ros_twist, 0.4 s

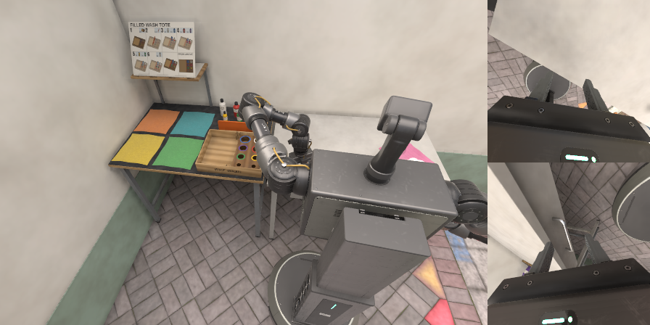R 302 -236 784, 48 37 -79, -84 -6 -54, 61. L 409 184 897, 7 -13 -99, 45 -88 15, 59. Base. Camera -435 239 1855, 64 20 -74, 23 -97 -6

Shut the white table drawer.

finished: true
